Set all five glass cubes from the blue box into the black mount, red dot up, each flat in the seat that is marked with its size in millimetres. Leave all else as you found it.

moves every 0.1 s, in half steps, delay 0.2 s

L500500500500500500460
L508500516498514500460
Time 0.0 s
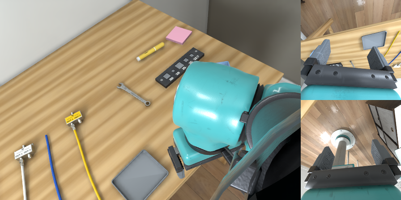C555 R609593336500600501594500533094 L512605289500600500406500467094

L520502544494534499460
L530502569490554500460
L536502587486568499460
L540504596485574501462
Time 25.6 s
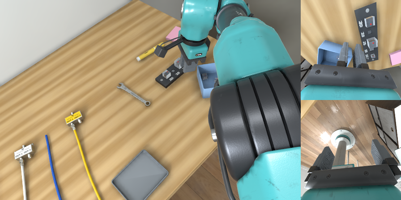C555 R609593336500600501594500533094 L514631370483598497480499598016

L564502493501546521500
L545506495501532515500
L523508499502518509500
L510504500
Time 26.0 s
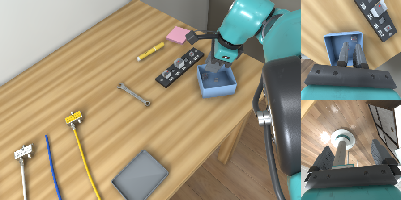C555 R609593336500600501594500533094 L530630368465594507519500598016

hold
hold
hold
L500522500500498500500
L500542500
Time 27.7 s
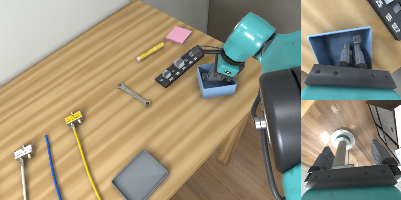C555 R609593336500600501594500533094 L531644368463593508523500597010

hold
L500472500
L498444501500502500500
L476428513504512501500
L451432523505524503500
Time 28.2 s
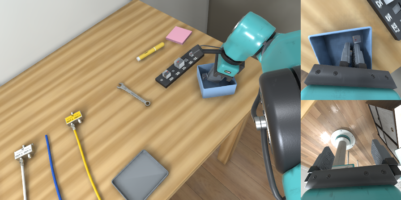C555 R609593336500600501594500533094 L531642368463593508523500597009

L431438530507532504500
L423452537507536504500
L416462541510538502500
L414480540510540502500
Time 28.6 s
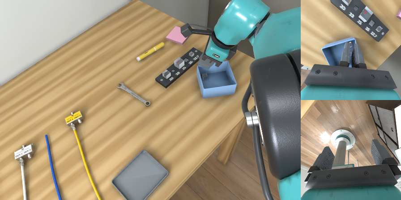C555 R609593336500600501594500533094 L522627373464592517538498592009

L419510538510538502500
L432542533508534500500
L460566521506526500500
L485574509506514500500
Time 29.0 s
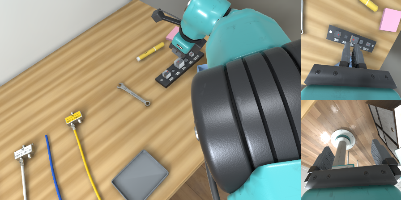C555 R609593336500600501594500533094 L503623381469589533563493577009

L498564501502506500500
L500540500
L500522500
hold
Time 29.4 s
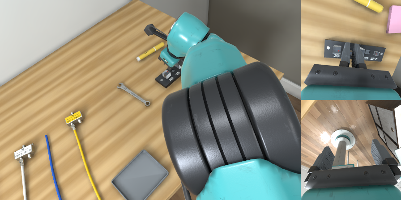C555 R609593336500600501594500533094 L498637384474588540573491568009

hold
hold
L502506499
L500514498500500498500
L500514500
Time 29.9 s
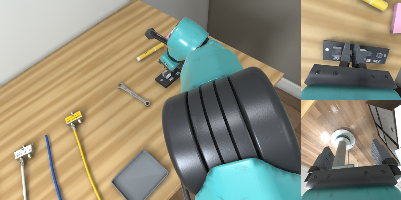C555 R609593336500600501594500533094 L498640384474588539573491568009

L500508500
L501504496
L500506494498500500500
L499506496487500501500
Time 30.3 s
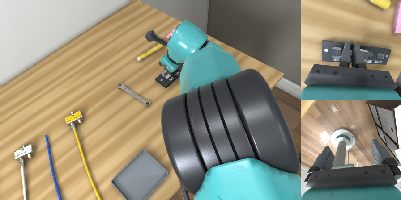C555 R609593336500600501594500533094 L498642384475588540573490568009

L500506500477500502500
L501506502479500501500
L501506502488500499500
hold
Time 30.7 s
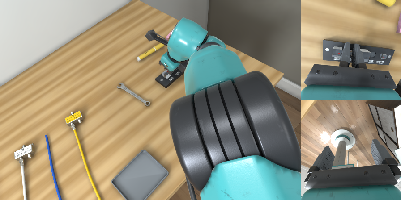C555 R609593336500600501594500533094 L498643383474591532573497568009

hold
L500504500
hold
L500504500500500500510
L500502500500500500504
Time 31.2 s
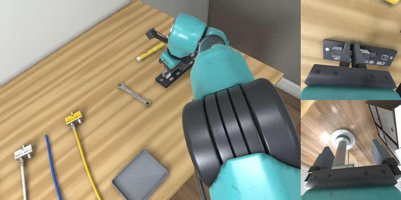C555 R609593336500600501594500533094 L498643383475593527573500569009

hold
hold
L500496502
L500476502
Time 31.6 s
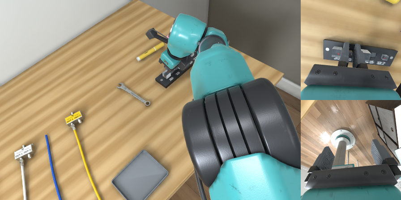C555 R609593336500600501594500533094 L498643383475593527573500568012

L505452497500502500500
L532446485493520502500
L563456472488540505500
L579470464486550507500
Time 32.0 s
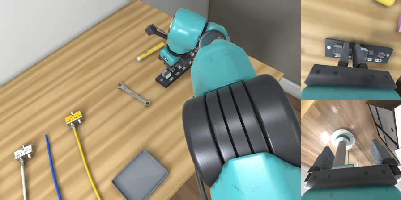C555 R609593336500600501594500533094 L498638383475593527573500568013

L584480461484552506509
L581490464484550508500
L570494468487544509500
L549502477492530506500
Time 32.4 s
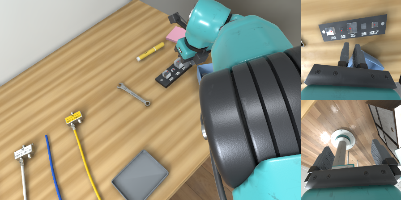C555 R609593336500600501594500533094 L514631376479595525592510538015

L528506486495518503500
L514508493498510501500
hold
hold
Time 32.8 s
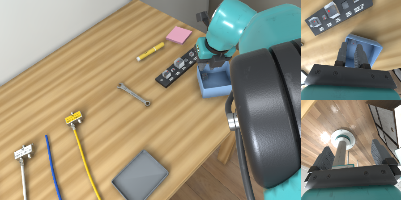C555 R609593336500600501594500533094 L525631371480595524598517514022

hold
L498524501
L498546501
L500552502499498498500
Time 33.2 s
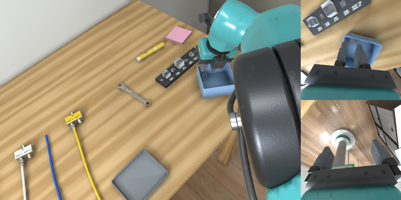C555 R609593336500600501594500533094 L526631371481595524598517512022

L500542500
L500534500501500494500
L502524500503500486500
L504514501503500480500
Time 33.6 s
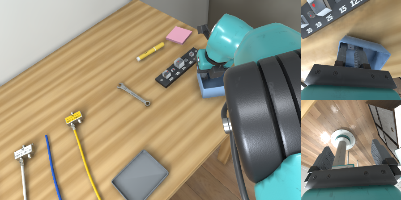C555 R609593336500600501594500533094 L526642371482596523598515513022

L506506501503500478500
L504500501502500484500
hold
hold
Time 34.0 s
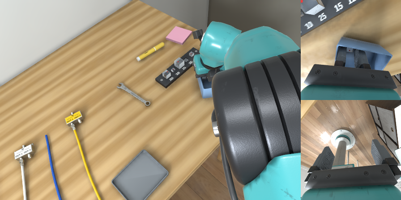C555 R609593336500600501594500533094 L527645371495597526599501513022

hold
L500500500500500500486
hold
hold
hold
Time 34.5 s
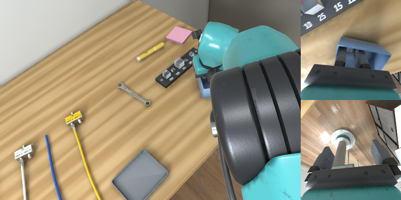C555 R609593336500600501594500533094 L527644371497597526599500513019

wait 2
L503498495
L507496487
L511496482
L513500481
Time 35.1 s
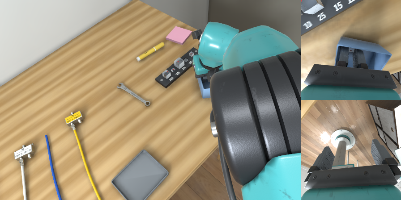C555 R609593336500600501594500533094 L527644371497597526599500513014

L512502486
L504504493
L500502498
L500500500500500500510
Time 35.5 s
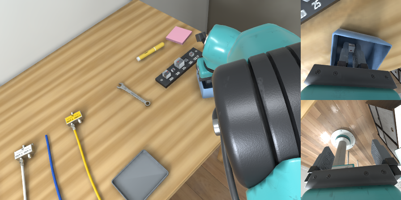C555 R609593336500600501594500533094 L530644367497597526599500513014

L500500500500500500507
hold
hold
L500500502
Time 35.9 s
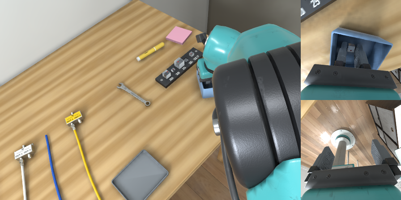C555 R609593336500600501594500533094 L530644367497597526599500513023

L499498506510500502500
L498498508520500503500
L498496508524500504500
L498498508522500503500
